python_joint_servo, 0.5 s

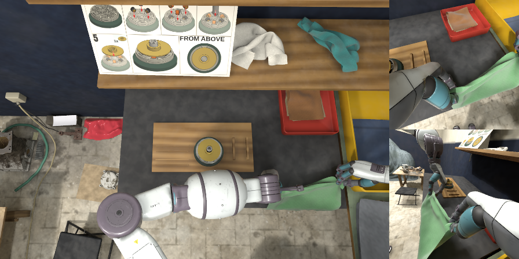R joints 129 55 -122 104 -42 41 138, 642 -158 146, -27 20 -94, 41 91 8, 0, tips 21 52 152, 31 68 155, 6 66 154. L joints 109 53 -99 124 74 -64 97, 551 72 95, -43 -44 -79, -82 -17 54, 0, tips 23 -53 151, 31 -71 154, 6 -66 152. Torso joints 451. Base. Camera 458 383 1209, 25 5 -97, 19 -98 0
right.servo_j([2.257, 0.962, -2.128, 1.815, -0.725, 0.709, 2.400])
right.gripper.move(0.000)
right.move_thumb(0.021, 0.052, 0.152)
right.move_index(0.031, 0.068, 0.155)
right.move_middle(0.006, 0.066, 0.154)
left.servo_j([1.905, 0.924, -1.735, 2.172, 1.284, -1.114, 1.699])
left.gripper.move(0.000)
left.move_thumb(0.023, -0.053, 0.151)
left.move_index(0.031, -0.071, 0.154)
left.move_middle(0.006, -0.066, 0.152)
torso.move(0.451)
base.move(0.000, 0.000, 0.000)

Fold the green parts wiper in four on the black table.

right.servo_j([2.206, 0.882, -2.115, 1.713, -0.746, 0.657, 2.376])
right.move_thumb(0.024, 0.069, 0.146)
right.move_index(0.029, 0.053, 0.149)
right.move_middle(0.007, 0.060, 0.151)
left.servo_j([1.888, 0.914, -1.740, 2.131, 1.181, -1.087, 1.688])
left.move_thumb(0.024, -0.065, 0.146)
left.move_index(0.030, -0.057, 0.149)
left.move_middle(0.006, -0.064, 0.151)
